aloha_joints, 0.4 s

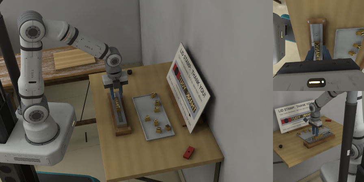R joints -26 5 127 0 48 94, 397 163 84, 0 0 -100, 93 38 0, 28. Torso joints 413. Camera 725 -1154 1242, -13 75 -64, 99 13 -5
[-0.451, 0.093, 2.215, -0.001, 0.831, 1.638, 0.26, 0.413]

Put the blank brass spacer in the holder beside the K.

[-0.277, 0.234, 2.016, -0.005, 0.885, 0.806, 0.26, 0.413]
